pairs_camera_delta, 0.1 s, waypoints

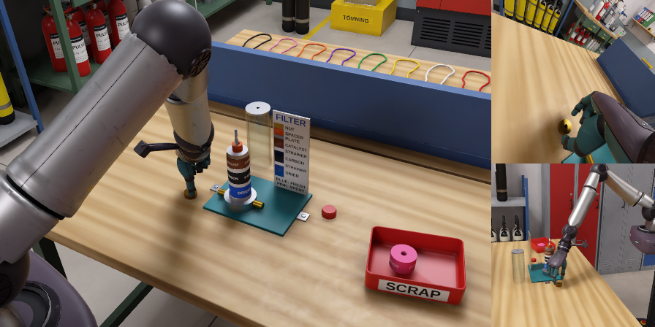R -127 47 1191, 5 81 58, -22 -56 80, 26, tips 15 18 124, 15 75 125, 6 43 74, -10 40 66, -21 39 60. Base. Camera 762, -5 -81 -59

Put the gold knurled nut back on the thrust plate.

position x=+1 y=+9 z=+7 grip=+1 thumb thumb_x=+0 thumb_y=-1 thumb_z=+0 index index_x=+0 index_y=+0 index_z=+0 middle middle_x=+0 middle_y=+0 middle_z=+1 ring ring_x=+0 ring_y=+0 ring_z=+0 little little_x=+0 little_y=+0 little_z=+0 | base forward=-1 left=+0 turn_left=+0.0
